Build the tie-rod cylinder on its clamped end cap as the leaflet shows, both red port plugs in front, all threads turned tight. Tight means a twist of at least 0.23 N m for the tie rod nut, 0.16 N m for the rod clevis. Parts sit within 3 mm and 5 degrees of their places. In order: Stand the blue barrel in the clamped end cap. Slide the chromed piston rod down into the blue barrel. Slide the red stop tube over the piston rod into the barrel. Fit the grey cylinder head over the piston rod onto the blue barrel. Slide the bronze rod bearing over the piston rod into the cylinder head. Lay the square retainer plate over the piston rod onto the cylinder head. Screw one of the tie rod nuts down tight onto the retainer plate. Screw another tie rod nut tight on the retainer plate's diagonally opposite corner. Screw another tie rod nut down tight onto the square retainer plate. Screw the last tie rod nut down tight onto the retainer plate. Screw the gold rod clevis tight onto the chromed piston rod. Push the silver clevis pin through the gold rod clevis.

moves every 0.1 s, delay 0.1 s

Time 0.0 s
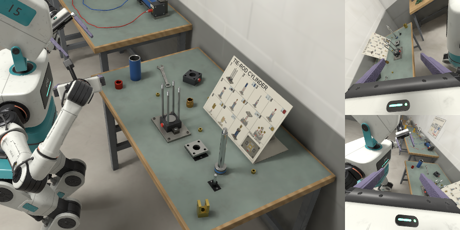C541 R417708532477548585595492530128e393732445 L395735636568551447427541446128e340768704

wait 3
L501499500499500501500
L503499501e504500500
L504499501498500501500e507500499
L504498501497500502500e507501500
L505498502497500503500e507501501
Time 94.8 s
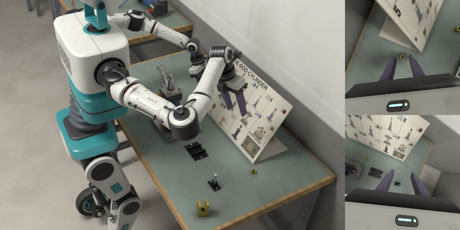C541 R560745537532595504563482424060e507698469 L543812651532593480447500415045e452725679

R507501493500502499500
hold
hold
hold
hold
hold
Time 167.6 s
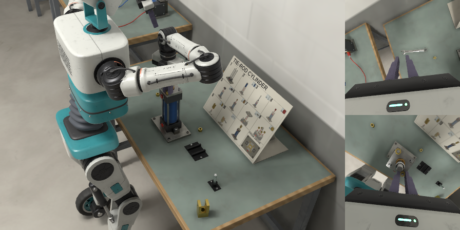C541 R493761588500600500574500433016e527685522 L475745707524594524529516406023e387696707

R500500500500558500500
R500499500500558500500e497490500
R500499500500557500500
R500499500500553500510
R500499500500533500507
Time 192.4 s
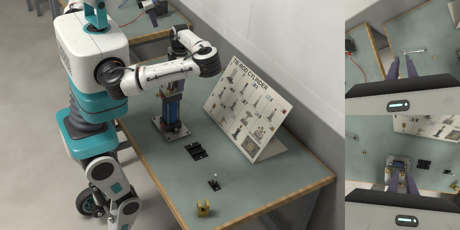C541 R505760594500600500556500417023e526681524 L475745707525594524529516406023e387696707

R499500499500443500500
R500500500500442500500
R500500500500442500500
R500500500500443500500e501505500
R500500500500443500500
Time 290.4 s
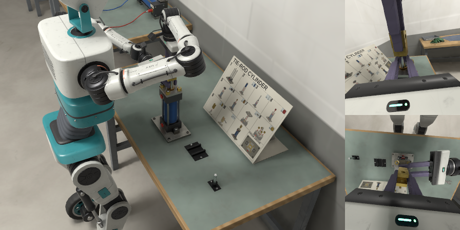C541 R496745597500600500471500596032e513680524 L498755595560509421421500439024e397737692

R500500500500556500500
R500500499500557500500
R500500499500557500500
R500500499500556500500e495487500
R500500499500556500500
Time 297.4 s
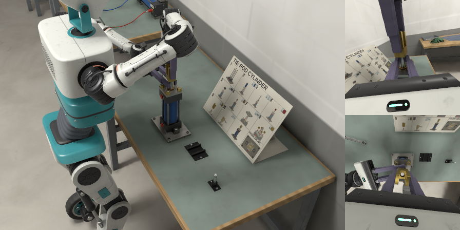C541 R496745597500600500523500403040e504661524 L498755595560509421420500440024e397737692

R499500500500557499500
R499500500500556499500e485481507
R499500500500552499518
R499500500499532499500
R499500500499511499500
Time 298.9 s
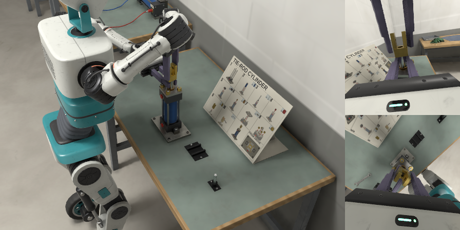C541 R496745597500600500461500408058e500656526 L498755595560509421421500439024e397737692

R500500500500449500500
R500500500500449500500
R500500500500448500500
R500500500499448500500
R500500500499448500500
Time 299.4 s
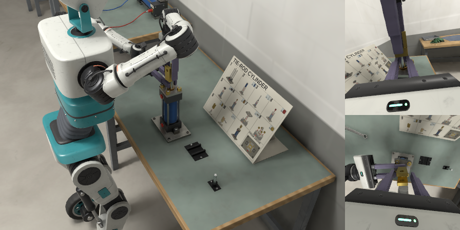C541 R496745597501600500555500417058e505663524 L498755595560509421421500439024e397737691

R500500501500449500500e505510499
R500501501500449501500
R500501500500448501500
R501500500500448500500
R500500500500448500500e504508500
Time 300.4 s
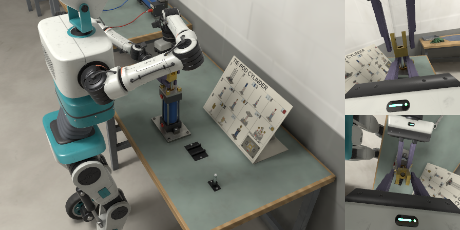C541 R496745597501600500579500561058e511674524 L498755595560509421421500439024e397737691

R500501500500500500460
hold
hold
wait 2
R499501500500522500500
R499501500500544500500
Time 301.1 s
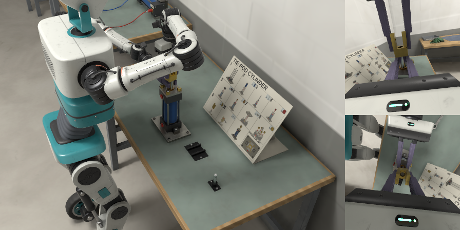C541 R496745597500600500579500561040e511674524 L498755595560509421420500439024e397737691

R499501500500552500500e494487500
R499501500500551500500
R499501500500542500500
R499501499500531500500
R499500500500527500500
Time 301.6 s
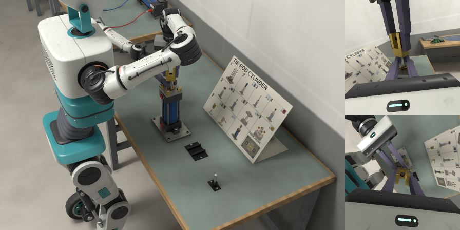C541 R496745597500600500598500482040e508669524 L498755595560509421420500439024e397737692

R499500500500527500500
R500500500500527500500
R500500500500528499500
R500500500500530499500
R500500500500528500500e495491501
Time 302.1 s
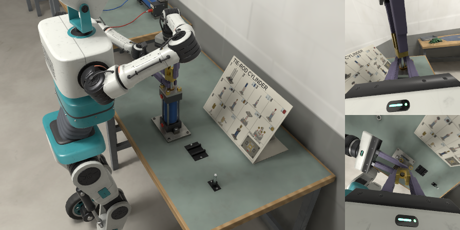C541 R496745597500600500579500439040e507666524 L498755594559509419419500441025e397737691

R500500500500521500500
R500500500500514499500
R500500500500513499500
R500500500500512499500
R500500500500512499500
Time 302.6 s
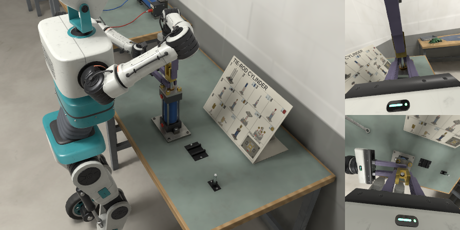C541 R496745597500600500556500417040e505663524 L498755594558509419419500442025e398737692

R500500500500511499500
R500500500500508500500
hold
hold
R500500500500502499518 L501500501500498500522
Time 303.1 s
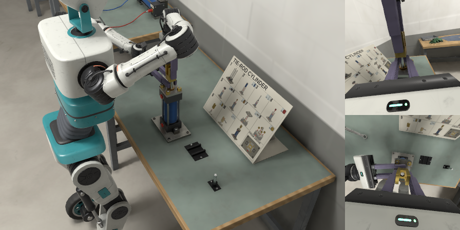C541 R496745597500600500545500411040e505663524 L498755594559509420420500441024e397737692

hold
hold
hold
hold
R500500500500500500500
hold
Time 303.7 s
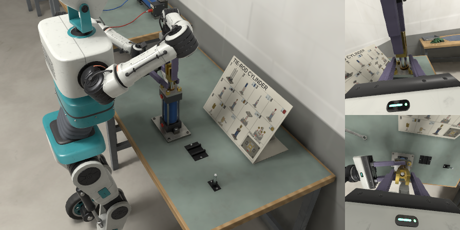C541 R496745597501600500544500410058e505662524 L498755595560509421420500439046e397737692

hold
hold
R500490500 L494499507
R500479500 L488498516
R500470500 L483498523
R500467500500500500482 L480497526
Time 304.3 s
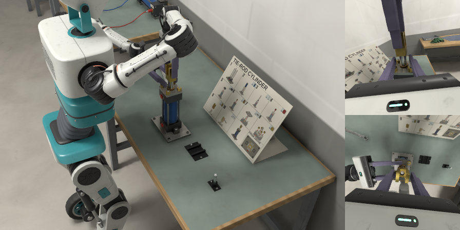C541 R496741597500600500544500410058e504661523 L496755598561509421421500439046e393736693

R501471497 L479497528500500501500
R505476491500499499500 L480497529501499502500
R512479479501498498500 L482497535503498508500
R518482466503497497500e497498459 L484497541506497515500
R522490459504496495500e497504449 L486497544508494521500
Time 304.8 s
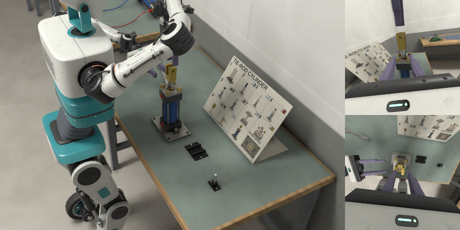C541 R498726593502600501546500411040e502657517 L484753615562515423422497437046e376727697

R524497457505495493500e496511446 L487497546509492524500
R525505457504494492500e495516447 L488498547510489525500
R525511458503494490500e493520449 L489499546511487525500
R525516458502494488500e491524451 L489499546512485525500
R525521458501494488500e489529453 L489499547513482525500
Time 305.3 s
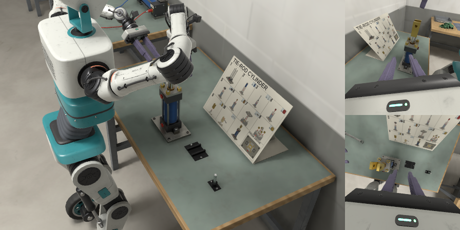C541 R512726570515598511554501416040e499664487 L477752639559553439440478423046e365705699

R525526458499494489500e488532458 L489498548514480523500
R524530458496493491500 L489497549514479521500
R521533460494493493500 L488496551515477520500
R519535461493493496500 L488494552517476518500
R518538463493493500500 L487493554517476515500
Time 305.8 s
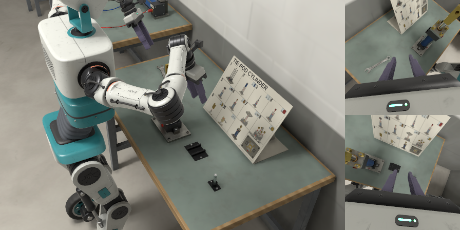C541 R525740547532594511564488424040e493682465 L470750666546586477483483403046e366700700

R517540464492494504500 L487492555517476512500
R514542466493494507500 L488492552515479509500
R513543468494493510500 L489492545512484507500
R512544469495493511500 L492494535509490505500
R511545471496494511500 L495497524506494503500
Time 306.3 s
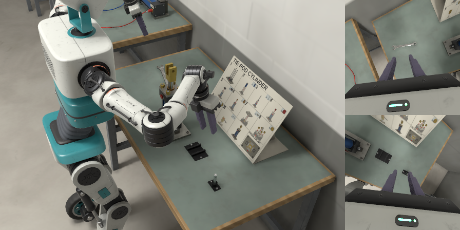C541 R534763528521598503575486435040e488694457 L462746694528594517525510404046e372696700

R509547473497494511500 L497499513503497501500
R509547475499495510500e507511504
R508545479500496507500 L500500501501500500500
R507542483500496504500
R506532490
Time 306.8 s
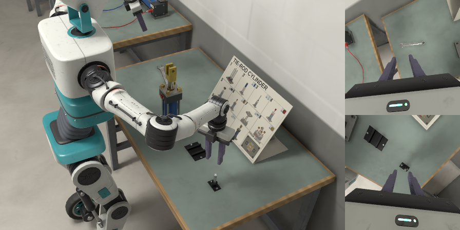C541 R539789513502600500583499444040e491699459 L461745701525594524530516406046e372696700

R503523495500499500500
R501513499
R500505500
R500500500
hold
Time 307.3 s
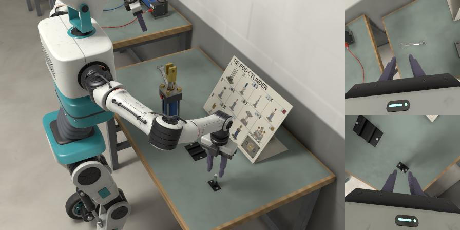C541 R541800510500600500584500446040e493701461 L461745701525594524530516406046e372696700

hold
hold
hold
R501508500
R502515500
R501515500
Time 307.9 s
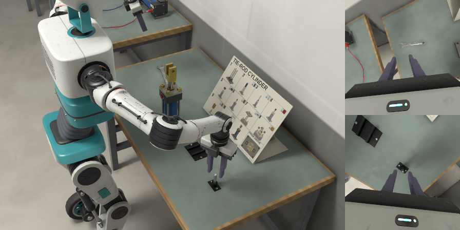C541 R541802510500600500584500446040e493701462 L461745701525594524530516406046e372696700

R500511501e503505503
R499506500e501505501 Le499498500
Re500503500
hold
hold
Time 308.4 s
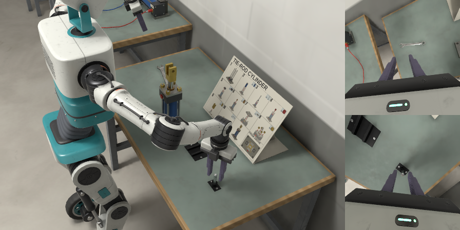C541 R541806511500600500584500446040e495703463 L461745701525594524530516406046e372696700

R500500500500499500460 L500500500
hold
hold
hold
hold
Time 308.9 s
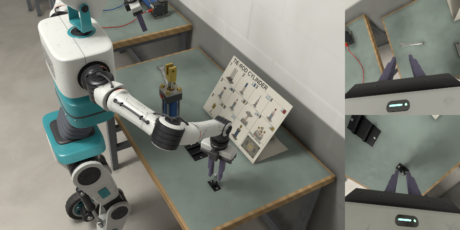C541 R541806511500600500585500447017e495703463 L461745701525594524530516406046e372696700

hold
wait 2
R500491500
R500482500
R500477501
R499475502501499501500
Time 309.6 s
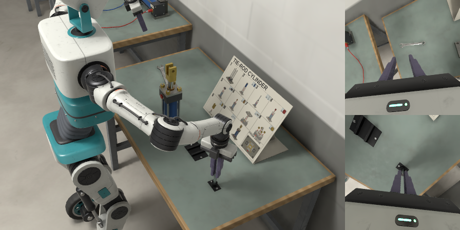C541 R541802510500600500585500447010e493703462 L461745701525594524530516406046e372696700

R495471509506496503500
R491466519511492506500
R486461528517488508500
R482458535523484508500
R480458538528482508500
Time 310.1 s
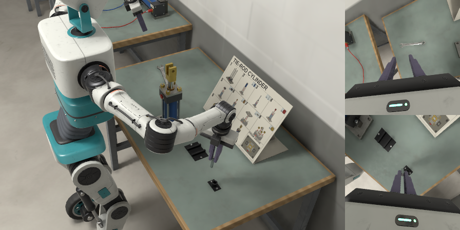C541 R537785518492598516590514458010e489701458 L461745701525594524530516406046e372696700

R480460540531481507500
R480462540533482506500
R481462539534483504500
R481463538535485501500
R480464539536487500500
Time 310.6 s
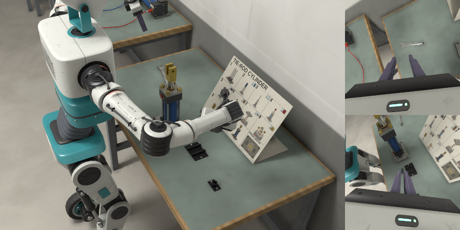C541 R526763539468574560593535506010e487702456 L461745701525594524530516406046e372696700

R479464540536489499500
R479465542536491498500
R478467544535494497500e510504508
R478471544532496497500e512504510
R479479540525498498500e513506512
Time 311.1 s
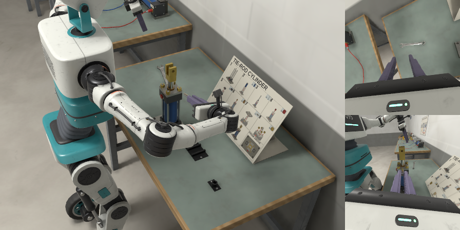C541 R514744562455524586589516542010e490704458 L461745701525594524530516406046e372695700

R482488535517499498500
R487494526510500499500
R491497516
R496499507
R498500502
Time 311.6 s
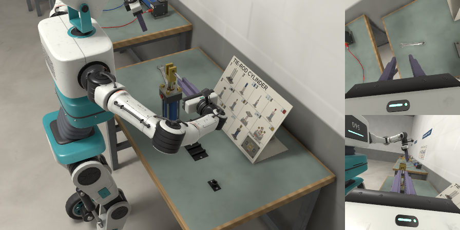C541 R506737578454500589589500546010e495707464 L461745701525594524530516406046e372696700

hold
R500500500
hold
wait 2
R500500500501500500500
hold
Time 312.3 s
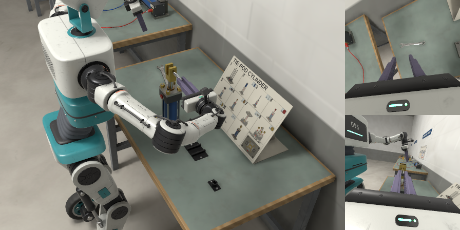C541 R505737579454500589589500546010e495707464 L461745701525594524530516406046e372696700

hold
hold
R499499501
R499499503500500499500
R498498504
R497499505
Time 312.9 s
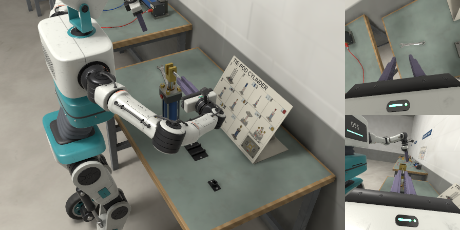C541 R505737579454500589589500546010e496707464 L461745701525594524530516406046e372696700

R498500505
R498500505
R497500505
R497500505
R498500504
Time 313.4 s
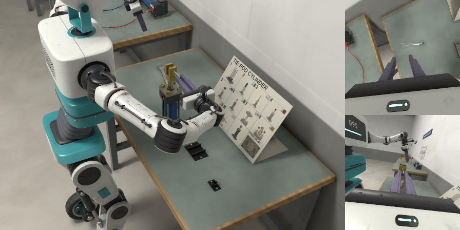C541 R504737582454500589589499546010e496708465 L461745701525594524530516406046e372696700

R498500504
R497500505
R497499505
R498499505
R498500505
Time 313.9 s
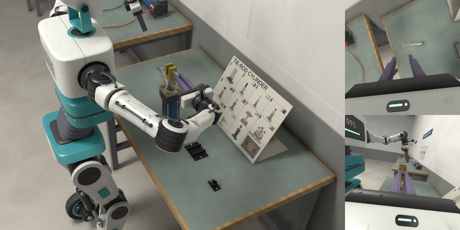C541 R502737585454500589589499546010e497708466 L461745701525594524530516406046e372696700

R497500505
R497500505
R497500505
R498500504
R498500504
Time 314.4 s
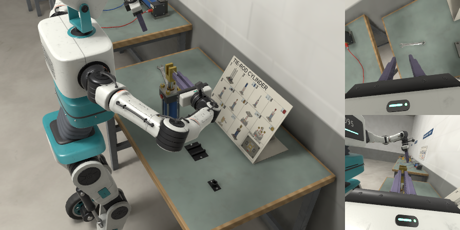C541 R501737587454500589589499546010e498708467 L461745701525594524530516406046e372696700

R498500505
R497500505
R497500505
R498500505
R498499505
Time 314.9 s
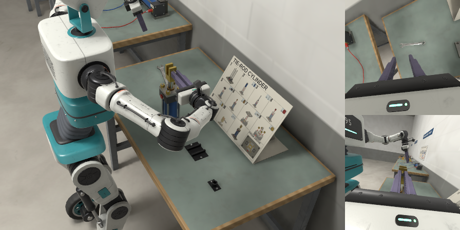C541 R500737590454500589589499546010e499709468 L461745701525594524530516406046e372696700

R497499505
R497500504
R498500503
hold
hold
